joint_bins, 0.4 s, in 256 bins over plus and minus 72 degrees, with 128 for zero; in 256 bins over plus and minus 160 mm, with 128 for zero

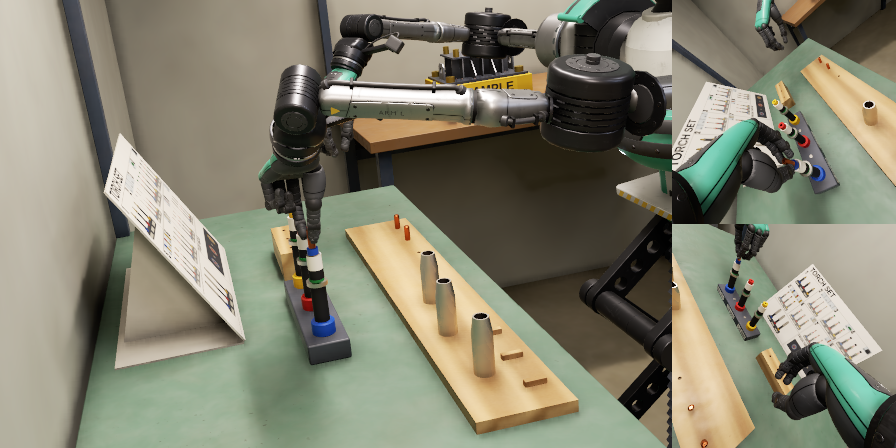R joints 101 73 -82 104 93 -64 1, 530 -288 183, 0 0 -100, 86 50 0, 17, tips 15 31 124, 24 63 126, 6 63 125, -10 40 66, -21 39 59. L joints 99 15 -78 32 115 -84 -68, 648 94 167, 1 1 -100, -7 100 1, 6, tips 15 -36 124, 24 -58 125, 6 -58 125, -10 -40 63, -21 -40 56. Torso joints 249. Base. Camera 774 1106 519, -15 -93 -32, -97 20 -12

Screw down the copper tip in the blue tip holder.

128 128 128 128 128 128 128 45 128 128 128 128 128 128 128 128 128 128 128 128 128 128 128 132 153 114 178 113 163 198 36 128 128 128 128 127 128 128 128 128 128 128 128 128 128 128 127 128 128 128
